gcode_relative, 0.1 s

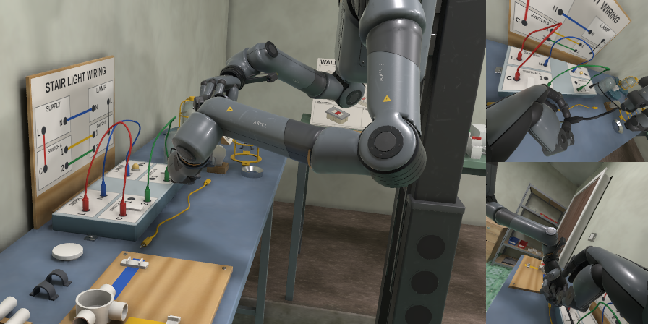R 380 42 1089, 2 58 -81, 38 75 54, 27, tips 17 25 124, 25 69 125, 6 68 125, -13 40 67. L 401 95 991, -39 -83 -41, -87 18 46, 0, tips 17 -35 108, 25 -56 109, 6 -45 64, -13 -42 57. Base. Camera 193 1232 1366, 10 -95 -30, -99 -12 6

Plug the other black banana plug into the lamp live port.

T1 G91 G1 X1.3 Y5.9 Z-11.3 A0.2 B-0.8 C-0.4 S26.7
